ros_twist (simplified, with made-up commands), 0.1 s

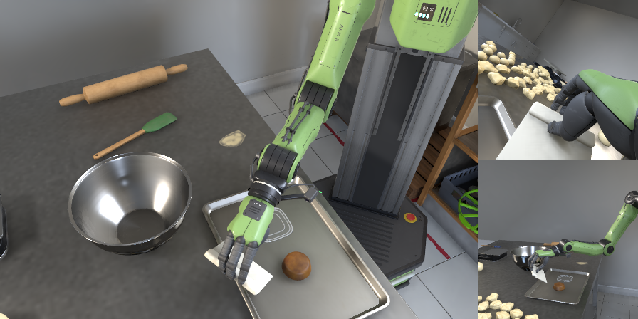R 727 -229 883, 54 -8 -84, 84 -4 54, 20, tips 15 27 124, 23 62 126, 4 62 125, -13 60 122. Camera 1104 -86 1583, -66 -26 -71, -36 93 0

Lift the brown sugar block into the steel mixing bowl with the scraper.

twist: {linear: {x: -0.018, y: 0.050, z: -0.080}, angular: {x: 0.31, y: -0.07, z: -0.09}}
gripper: {position: 0.005}
thumb: {thumb_x: 0.000, thumb_y: 0.000, thumb_z: 0.000}
index: {index_x: 0.000, index_y: 0.000, index_z: 0.000}
middle: {middle_x: 0.000, middle_y: 0.000, middle_z: 0.000}
ring: {ring_x: 0.000, ring_y: 0.000, ring_z: 0.000}
